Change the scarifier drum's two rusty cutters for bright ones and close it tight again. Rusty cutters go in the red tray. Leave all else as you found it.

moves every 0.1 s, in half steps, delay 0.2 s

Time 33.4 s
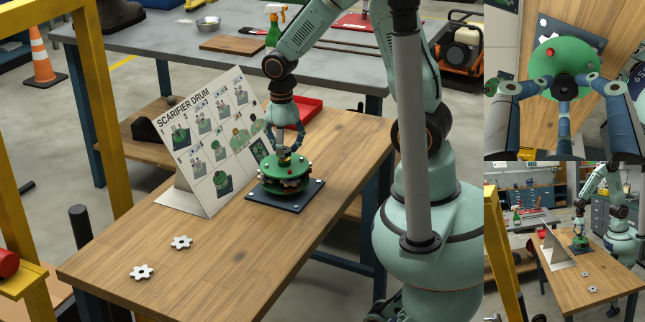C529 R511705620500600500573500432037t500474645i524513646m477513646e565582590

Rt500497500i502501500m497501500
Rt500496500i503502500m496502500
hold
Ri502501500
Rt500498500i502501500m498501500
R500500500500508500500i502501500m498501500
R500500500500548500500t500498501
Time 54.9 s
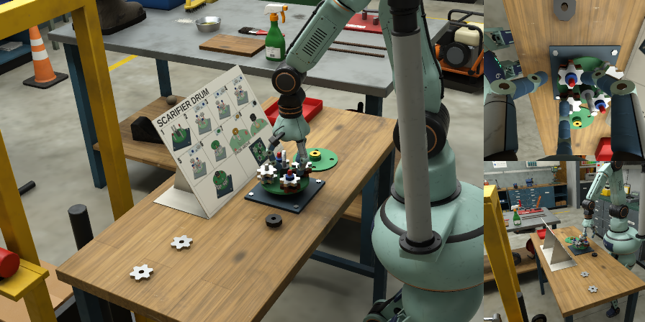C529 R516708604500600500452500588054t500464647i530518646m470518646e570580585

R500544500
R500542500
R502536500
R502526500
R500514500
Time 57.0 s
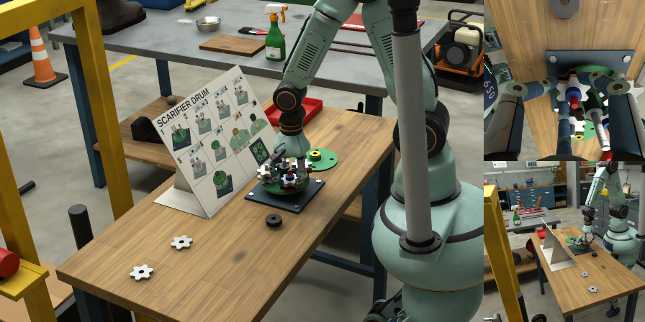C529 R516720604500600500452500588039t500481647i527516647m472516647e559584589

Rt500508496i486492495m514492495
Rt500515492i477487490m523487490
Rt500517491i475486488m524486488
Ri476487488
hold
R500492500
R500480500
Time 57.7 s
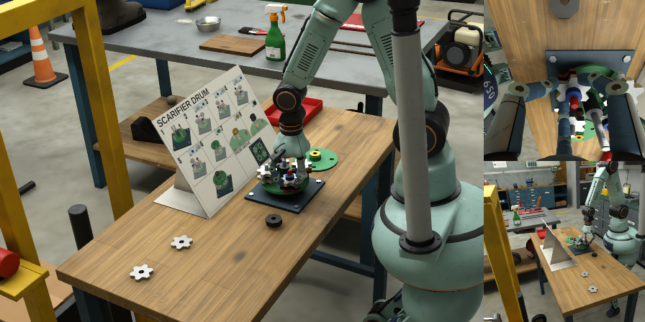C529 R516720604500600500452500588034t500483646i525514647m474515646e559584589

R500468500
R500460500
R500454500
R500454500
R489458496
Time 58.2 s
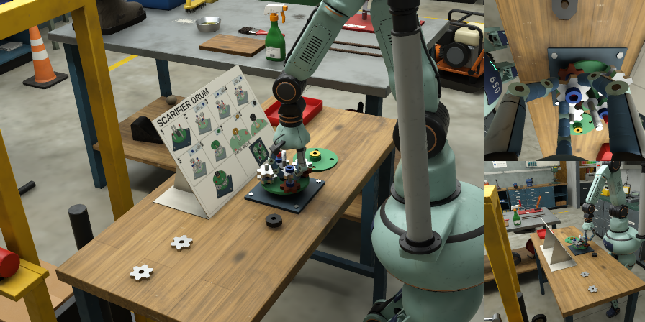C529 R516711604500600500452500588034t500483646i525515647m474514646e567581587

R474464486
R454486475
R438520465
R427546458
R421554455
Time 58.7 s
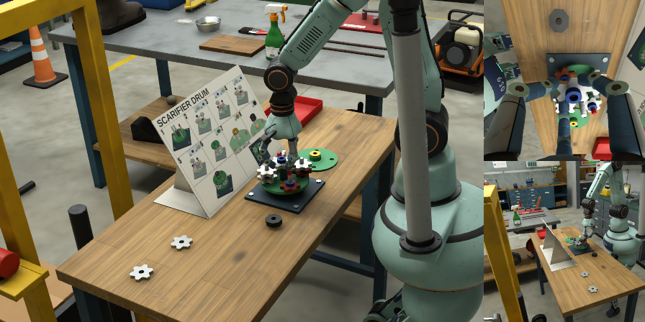C529 R507706599500600501452500588034t500483646i525515646m474514646e565581586

R423552457
R427552458i478486489m524488489
R438554465
R453562473
R471562484
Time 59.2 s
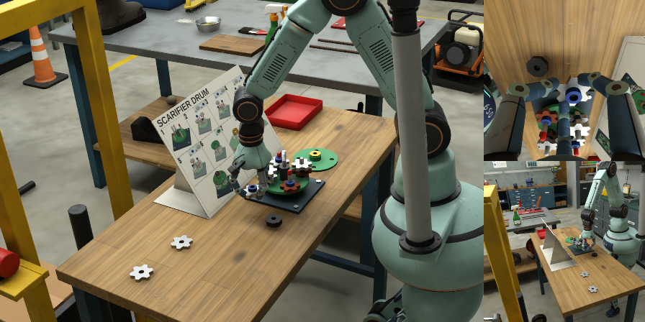C529 R487721587501600500452500588034t500483646i526514647m475515646e542591585

R487558494
R496546499i476487488m522486489
R500532500
R502516500
R502506500
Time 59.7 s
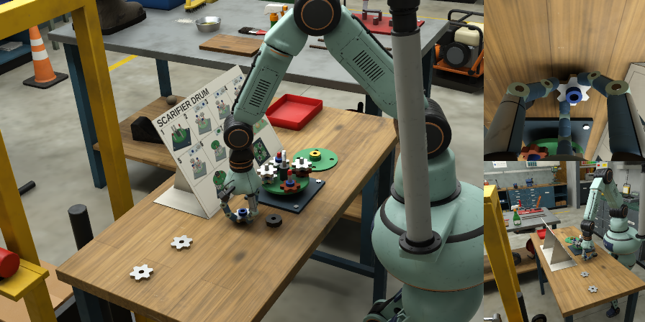C529 R483734585500600500452500588034t500483646i526514647m475515646e531599585

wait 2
Rt500508496i488493495m512493495
Rt500501500i499500500m501500500
Rt500498500i502501500m498501500
Rt500496500i503502500m497502500
R500504500t500484500i509505500m491505500
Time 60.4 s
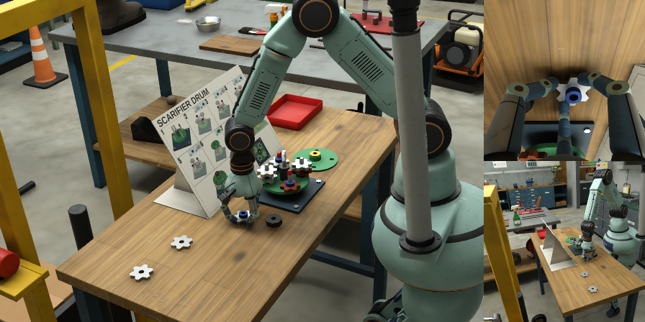C529 R483735585499600500452500588036t500482646i526515646m474515646e530600585

Rt500482500i510506500m490506500
Ri511507500m490507500
Rt500491500m492505500
R500494500t500498500i500500501m501500501
R500476502t500506499i492496499m508495499
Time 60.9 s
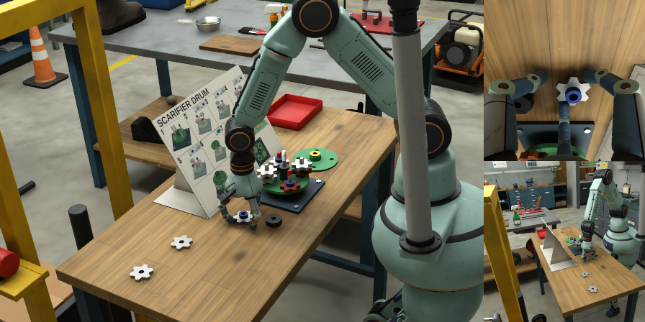C529 R483736585500600500452500588064t500463646i536520646m464521646e530600585

R507456503t500515497i481489496m519489496
R515440508t500520494i475486491m525486491
R531436518502500500500t500500501i499499501m501499501
R546444525t500490503i509505504m491505504
R560446534502500500500
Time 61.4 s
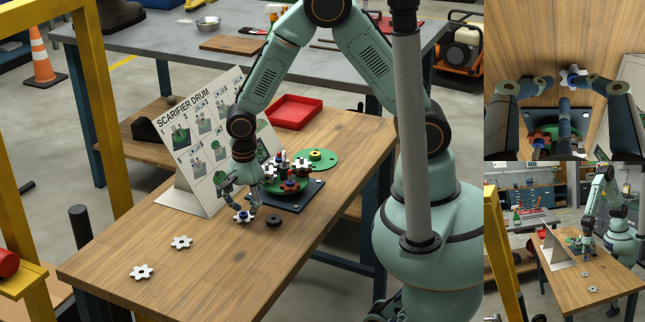C529 R487724587499600501452499588024t500478642i517510641m483510641e540592585

R569446540502500502500
R575442543504500501500
R577442543
R573452540504500499500
R564470535
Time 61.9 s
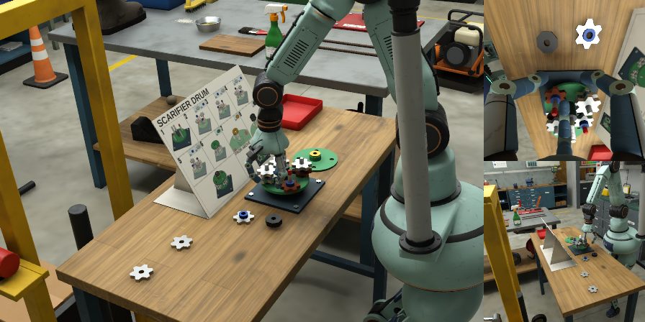C529 R505708598497600503452496588053t500465646i530517647m470517647e564581585

R546492525
R524516515502500500500
R509524507
hold
hold
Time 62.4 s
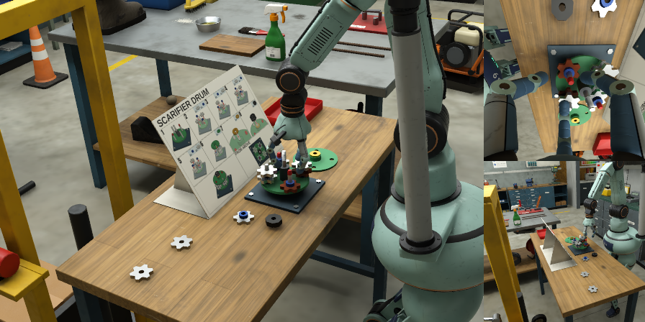C529 R516707604497600504452495587053t500465647i530517647m470517647e572579584

R500500500
hold
R500510500
R500526500500502498500
R500540500
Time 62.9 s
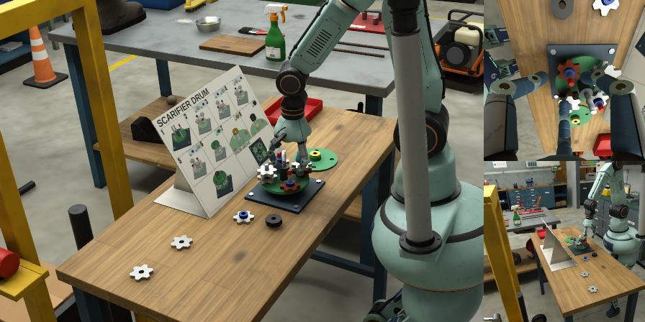C529 R516709604497600505452495587053t500465647i530517647m470517647e571580585

R500548500
R500550500
R500548500
R500540500
R502530500
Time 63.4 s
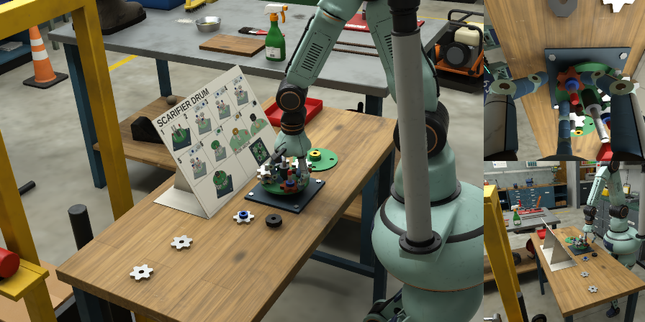C529 R516721604498600504453495588053t500465647i530517647m470517647e559584589

R502518500
R500508500
hold
Ri501501500
Rm499501500
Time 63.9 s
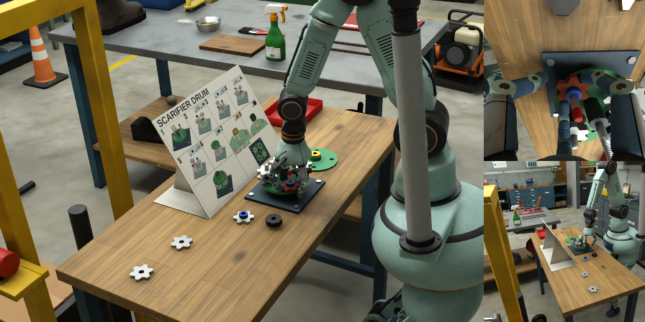C529 R516725604498600505453495588053t500465647i530517646m470517647e555585590

Rt500505500i496498500m504498500
R500504500500500500500
Rt500505500
Rt500505500i496498500m504498500
Rt500505500i496498500m504498500
Rt500505500i496498500m505498500
Rt500505500i496498500m505498500
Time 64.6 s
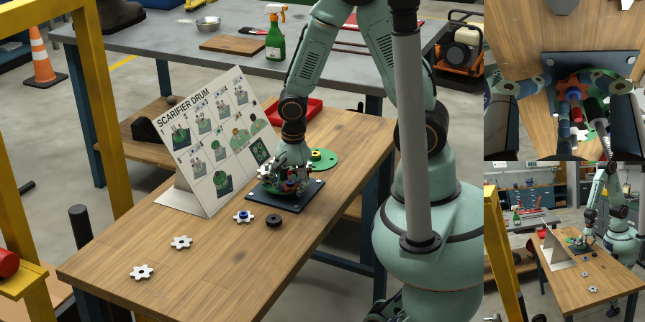C529 R516725604497600505453494588046t500472646i529516646m472516647e555585590

Rt500505500i495498500m505498500
Rt500505500m505497500
Rt500505500i499501500m501500500
Rt500505500
Rt500502499i495498498m506497498
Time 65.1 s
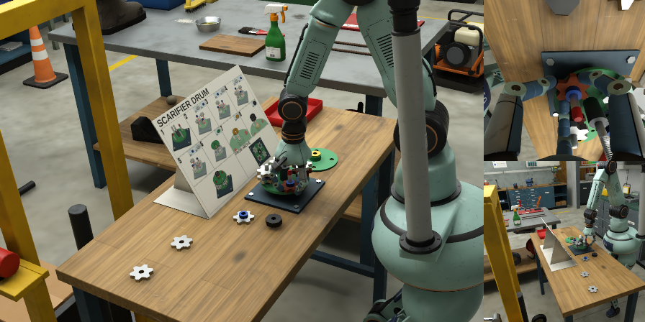C529 R516725604497600505453494588039t500479647i528515647m473515647e556585590

Rt500508496i485492495m515491495
Rt500514492i477487490m523486489
Rt500516492i475486489m525485488
Rt500516492i476487489m524486488
R502500500m524487489
R502496500
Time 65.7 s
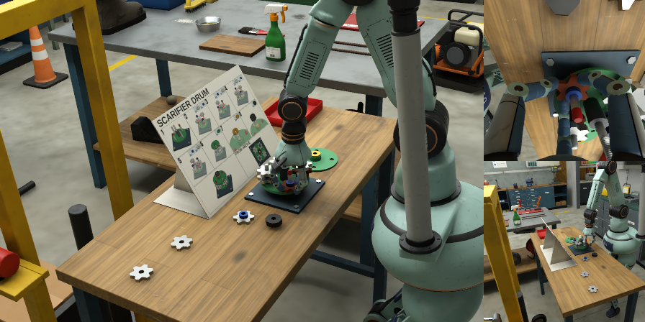C529 R516725604497600505453494588035t500482646i526514646m475514646e555585590

R500486500
R500476500
R500470498
R500466500
R500466500
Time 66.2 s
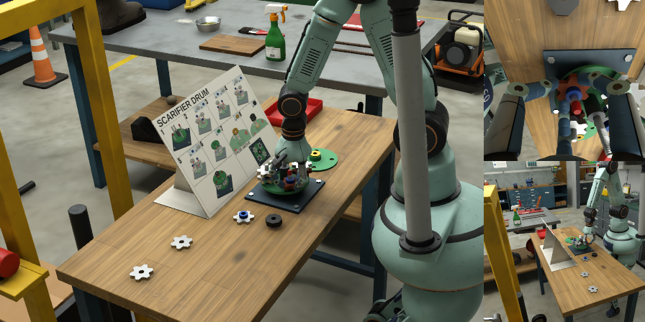C529 R516721604498600505453495588034t500482646i526514646m475514646e560583589

R500468500
R500466500
R500466500
R500466500
R498466500
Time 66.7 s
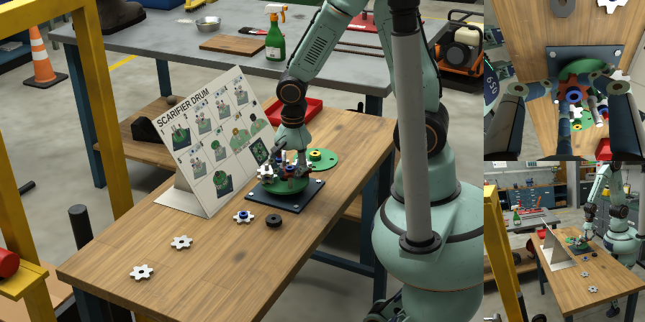C529 R516712604498600505453495588034t500482646i526514646m475514646e568580586

R499456506
R501442518
R503444544
R505464572
R504486594
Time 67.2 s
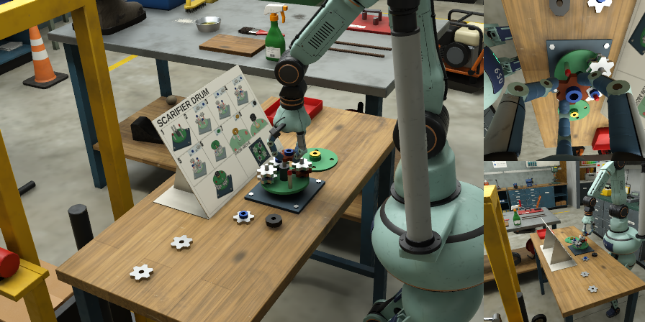C529 R516700607497600505453495588034t500482646i526514646m475514646e576578583

R503504603
R504512609
R506512606
R506512606
R506514606
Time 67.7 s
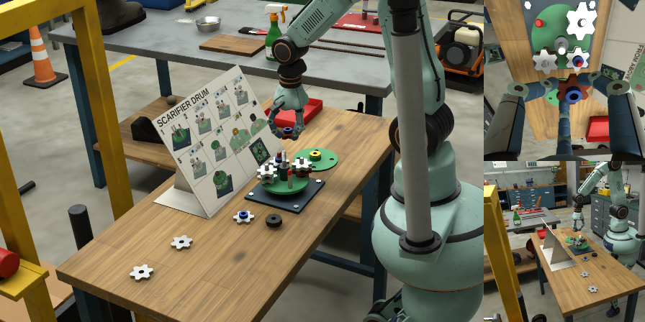C529 R517699636498600504453496588034t500482646i526514646m475514646e569581590

R506514606
R506514606
R506514606
R506514606
R506514606
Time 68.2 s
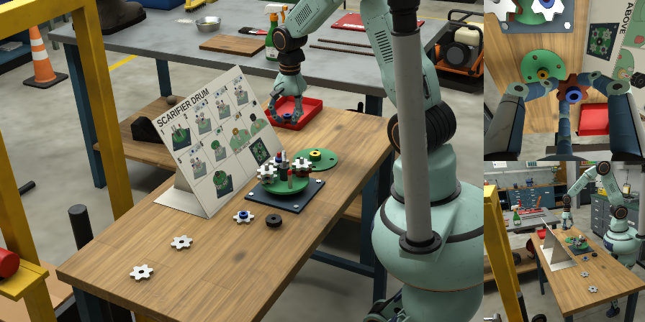C529 R518702665498600504452495588034t500482646i526514646m475514646e561588607

R506514606
R506514606
R506514608
R504514607
R504514607
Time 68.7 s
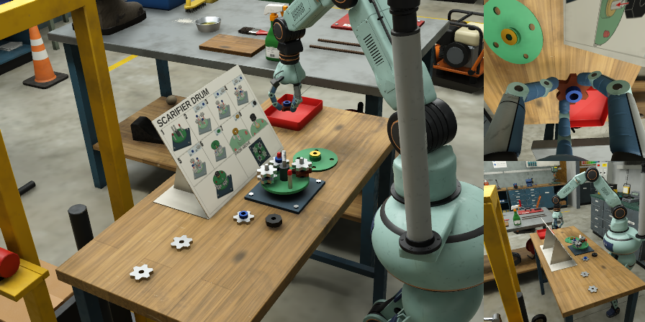C529 R520705691498600504453496588034t500482646i526514646m475514646e557596621

R505518604
R505522602
R503534589
R504556566
R502564542
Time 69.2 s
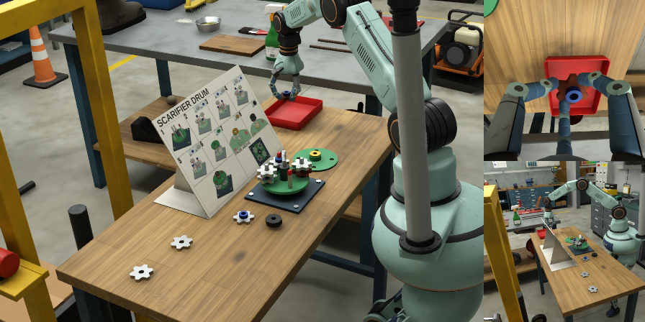C529 R521711721498600504453496588034t500482646i526514646m475514646e554618644

R501550520
R499532506
hold
hold
hold
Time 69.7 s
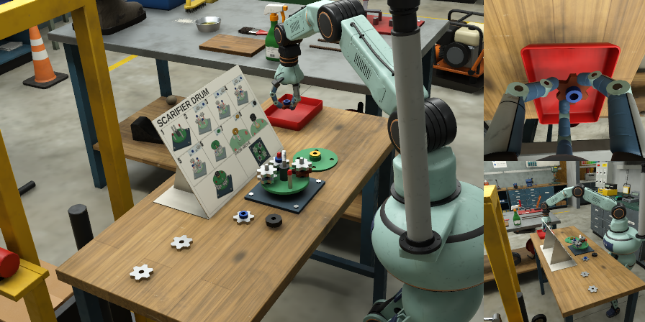C529 R521723727498600505453495588034t500482646i526514646m475514646e553628650

hold
R492508503500500502500
R487518508
R491530505500500502500
R496538503
R500538500i476489489m523486488
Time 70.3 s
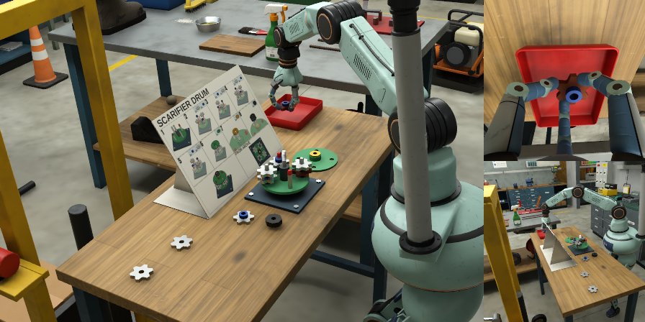C529 R519725728497600505453494588034t500482646i526514646m475514646e552631651

R500534500
R500526500
R500518500
Rt500516492i477487490
R500506500
